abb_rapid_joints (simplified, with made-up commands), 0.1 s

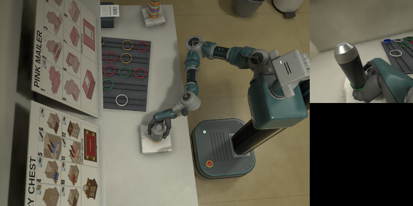R joints 52 37 -70 123 13 -67 122, 526 59 74, 27 71 -65, 93 -36 0, 37, tips 15 11 124, 15 82 125, 6 43 68, -10 41 60, -21 41 54. Torso joints 622. Base. Camera 687 458 1514, -11 -36 -93, -99 10 8
MoveAbsJ [52.1,36.9,-70.3,123.3,13.4,-67.1,121.9], v10, fine, tool0;
g_MoveTo 36.6;
Set_thumb [15.1,11.1,124.2];
Set_index [14.9,82.0,125.3];
Set_middle [6.2,43.5,67.6];
Set_ring [-9.7,41.1,59.9];
Set_little [-21.4,40.7,54.5];
Set_torso [622.5];
Set_base [0.0,0.0,0.0];

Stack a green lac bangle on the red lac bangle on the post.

MoveAbsJ [51.9,37.6,-70.1,123.8,13.5,-66.9,121.8], v30, fine, tool0;
g_MoveTo 38.0;
Set_thumb [15.2,9.6,124.2];
Set_index [14.9,83.5,125.3];
Set_middle [6.2,43.5,67.5];
Set_ring [-9.8,41.3,60.4];
Set_little [-21.1,40.7,54.5];
Set_base [0.0,0.1,0.0];
